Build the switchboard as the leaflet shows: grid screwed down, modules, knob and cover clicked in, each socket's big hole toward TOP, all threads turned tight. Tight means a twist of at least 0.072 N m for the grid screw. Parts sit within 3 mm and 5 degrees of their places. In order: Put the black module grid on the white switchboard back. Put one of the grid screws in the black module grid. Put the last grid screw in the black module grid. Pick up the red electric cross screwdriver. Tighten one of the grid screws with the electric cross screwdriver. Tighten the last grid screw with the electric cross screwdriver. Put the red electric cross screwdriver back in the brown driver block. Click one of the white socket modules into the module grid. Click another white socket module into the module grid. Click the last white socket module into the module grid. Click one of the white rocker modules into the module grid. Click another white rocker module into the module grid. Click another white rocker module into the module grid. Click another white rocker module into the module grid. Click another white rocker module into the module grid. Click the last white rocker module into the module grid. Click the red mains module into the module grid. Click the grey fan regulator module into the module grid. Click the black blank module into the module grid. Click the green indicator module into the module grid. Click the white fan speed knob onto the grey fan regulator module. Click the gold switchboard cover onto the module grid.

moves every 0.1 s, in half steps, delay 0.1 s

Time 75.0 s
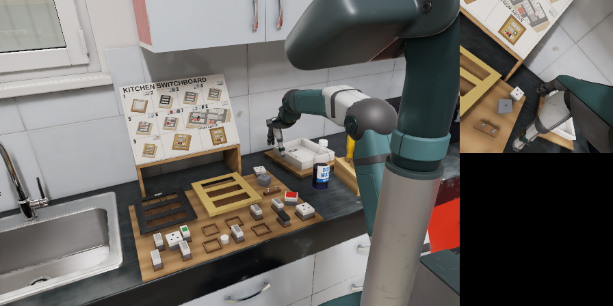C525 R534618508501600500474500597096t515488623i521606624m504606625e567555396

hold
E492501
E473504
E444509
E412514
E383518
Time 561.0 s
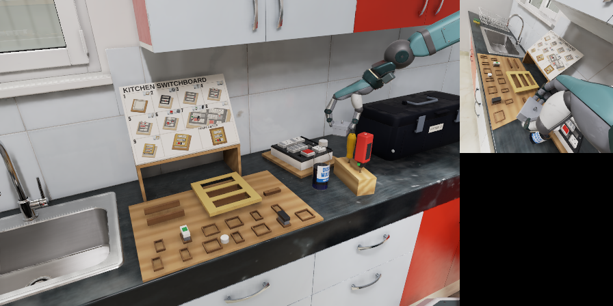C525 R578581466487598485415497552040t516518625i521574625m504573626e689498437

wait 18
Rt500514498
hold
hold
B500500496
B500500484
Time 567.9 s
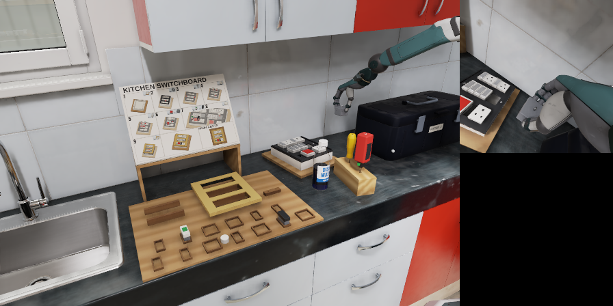C525 R614604575482598494459498591040t516518625i521573625m504573626e688519489

R415568515501492502500
R419566516500492500500
R425562516501492502500
R441550511
R457536509501496502500
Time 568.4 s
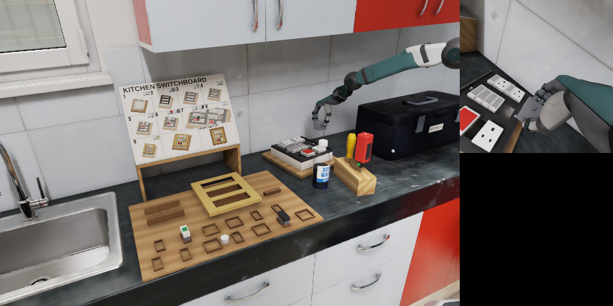C525 R593621579483598493452498588040t516518625i521573625m504573626e674541497

R478518504
hold
hold
hold
hold
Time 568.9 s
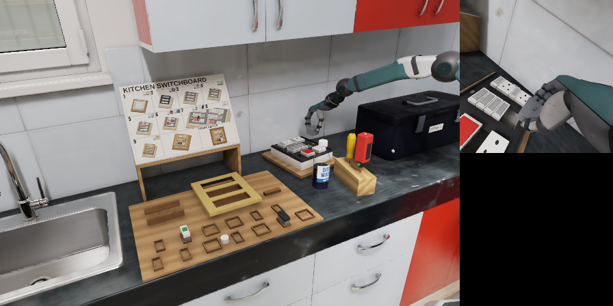C525 R587626580483598493450498587040t516518625i521573625m504573626e671549499

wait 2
R491510497502498499500
R483524491502496499500
R475536487502494499500
R475540485502494499500
R482538489
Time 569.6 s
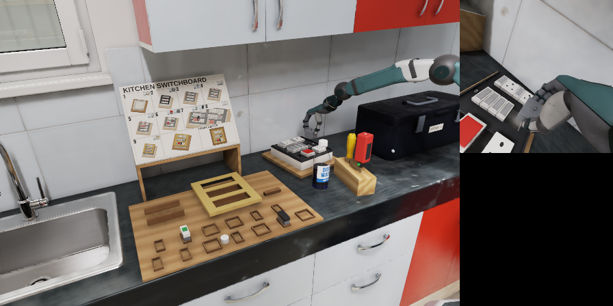C525 R584631579483598493448497585040t516518625i521573625m504573626e669553499

R492532494500498500500
R498524499
R500520500
R500516500
R500516500
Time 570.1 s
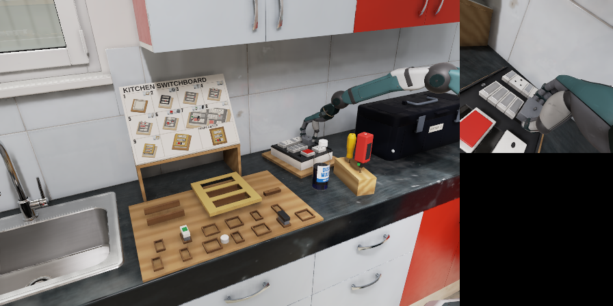C525 R581639577484598494446497584040t516518625i521573625m504573626e667559499

R500512500
hold
Rt499515497i499494499
hold
Rt500518496i499493499m500493497
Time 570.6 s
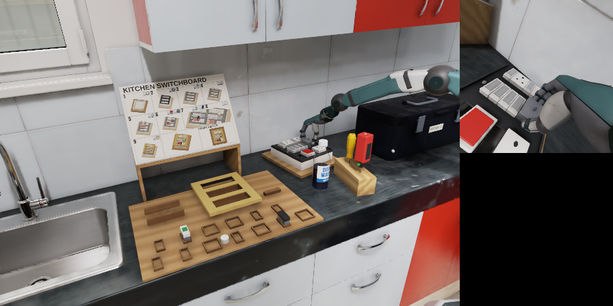C525 R581641577484598493446497584040t516518625i521573625m504572626e667560499

Rt500520495i500491498m500492497
R502502501
R502506501t500520496
R502510501
R501514502
